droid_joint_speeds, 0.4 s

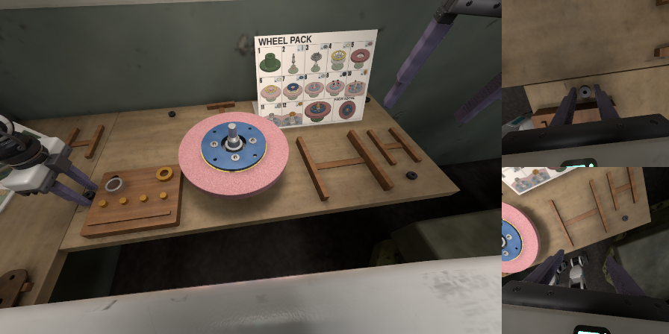R joints 149 61 -122 108 -59 103 69, 370 -320 302, 0 0 -100, -45 -89 0, 96. L joints 103 74 -119 98 -89 74 -63, 426 437 17, 0 1 -100, 100 6 0, 40. Torso joints 382. Base. Head -5 54. Camera 143 -7 481, 58 -6 -81, -9 -100 0

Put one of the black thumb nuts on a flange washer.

[0.00, 0.00, 0.00, 0.00, 0.00, 0.00, 0.00, 0.25, 0.00, 0.00, 0.00, 0.00, 0.00, 0.00, 0.00, 1.00, 0.000, 0.000, 0.000, 0.000, 0.00, 0.00]
